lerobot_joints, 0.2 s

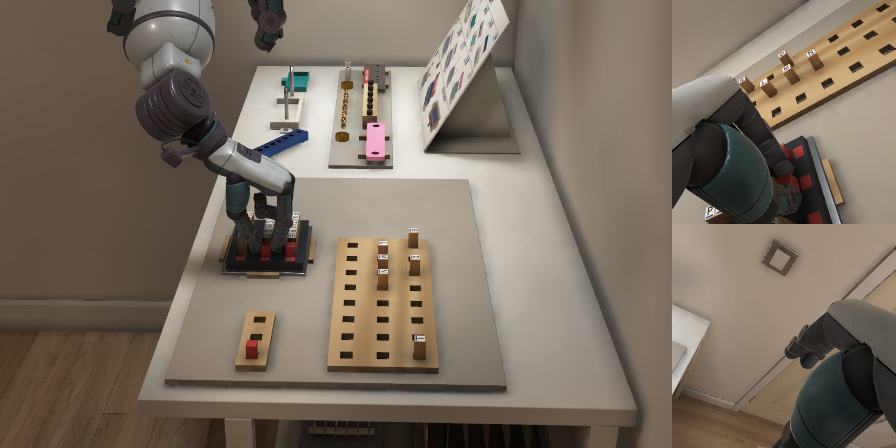R joints 99 50 -64 114 -114 94 -123, 669 -182 522, 0 0 -100, 100 0 0, 119, tips 21 -14 152, 30 130 154, 6 130 155. L joints 93 56 -121 118 21 -64 107, 595 269 54, 5 2 -100, -96 -26 -5, 1, tips 21 -42 153, 24 -72 155, 9 -55 79. Torso joints 551. Camera 984 -1036 768, -19 87 -45, 98 21 -1
{"right_j1.pos": 99.0, "right_j2.pos": 50.0, "right_j3.pos": -64.4, "right_j4.pos": 113.7, "right_j5.pos": -114.1, "right_j6.pos": 94.2, "right_j7.pos": -122.7, "right_grip.pos": 100, "right_thumb_x.pos": 21.3, "right_thumb_y.pos": -13.6, "right_thumb_z.pos": 151.9, "right_index_x.pos": 30.0, "right_index_y.pos": 129.6, "right_index_z.pos": 153.6, "right_middle_x.pos": 5.7, "right_middle_y.pos": 130.3, "right_middle_z.pos": 154.5, "left_j1.pos": 93.0, "left_j2.pos": 56.2, "left_j3.pos": -121.3, "left_j4.pos": 117.7, "left_j5.pos": 20.8, "left_j6.pos": -64.4, "left_j7.pos": 106.5, "left_grip.pos": 1, "left_thumb_x.pos": 21.2, "left_thumb_y.pos": -42.3, "left_thumb_z.pos": 153.1, "left_index_x.pos": 24.0, "left_index_y.pos": -72.3, "left_index_z.pos": 155.4, "left_middle_x.pos": 9.0, "left_middle_y.pos": -55.2, "left_middle_z.pos": 78.6, "t1.pos": 551.5}

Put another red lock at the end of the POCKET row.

{"right_j1.pos": 99.0, "right_j2.pos": 50.0, "right_j3.pos": -64.4, "right_j4.pos": 113.7, "right_j5.pos": -114.1, "right_j6.pos": 94.2, "right_j7.pos": -122.8, "right_grip.pos": 100, "right_thumb_x.pos": 21.2, "right_thumb_y.pos": -13.5, "right_thumb_z.pos": 151.9, "right_index_x.pos": 30.0, "right_index_y.pos": 129.5, "right_index_z.pos": 153.6, "right_middle_x.pos": 5.7, "right_middle_y.pos": 130.2, "right_middle_z.pos": 154.5, "left_j1.pos": 93.0, "left_j2.pos": 56.2, "left_j3.pos": -121.3, "left_j4.pos": 117.6, "left_j5.pos": 20.7, "left_j6.pos": -64.4, "left_j7.pos": 106.5, "left_grip.pos": 0, "left_thumb_x.pos": 22.2, "left_thumb_y.pos": -46.8, "left_thumb_z.pos": 151.6, "left_index_x.pos": 24.5, "left_index_y.pos": -66.7, "left_index_z.pos": 153.4, "left_middle_x.pos": 9.0, "left_middle_y.pos": -55.3, "left_middle_z.pos": 78.6, "t1.pos": 551.5}
